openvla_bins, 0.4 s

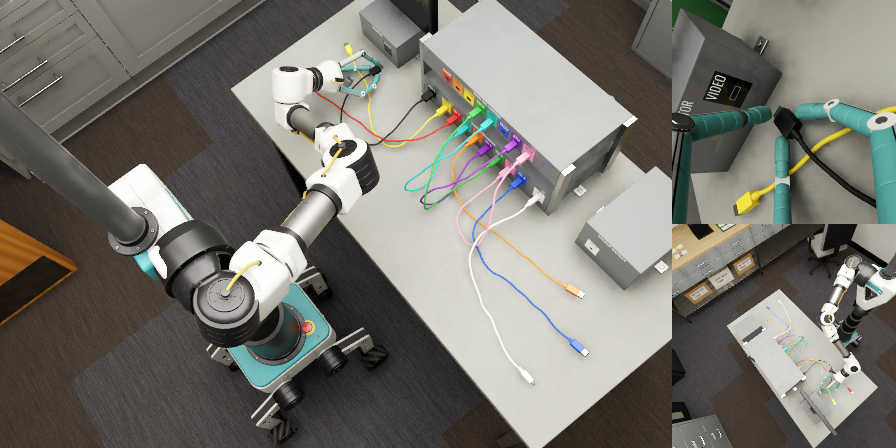R 100 -414 1685, 73 -27 62, -34 64 68, 27, tips 0 -20 199, 19 8 199, -18 8 199. Base. Camera 1428, -15 -36 -92

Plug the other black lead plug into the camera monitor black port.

128 128 128 129 129 131 9 128 145 122 108 116 120 147 116 120 128 128 128
